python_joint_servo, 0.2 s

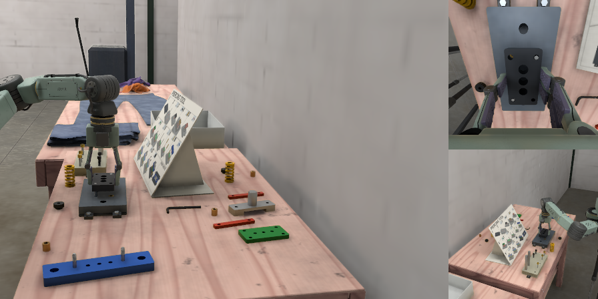R joints -71 104 72 126 -113 -96 44, 584 26 66, -1 -1 -100, 98 -21 -1, 58. Torso joints 603. Base. Camera 345 -1299 497, 40 88 -25, 91 -40 4
arm.servo_j([-1.232, 1.821, 1.251, 2.193, -1.974, -1.673, 0.761])
arm.gripper.move(0.058)
torso.move(0.603)
base.move(0.000, 0.000, 0.000)

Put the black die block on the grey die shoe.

arm.servo_j([-1.230, 1.815, 1.266, 2.203, -1.951, -1.665, 0.756])
arm.gripper.move(0.049)
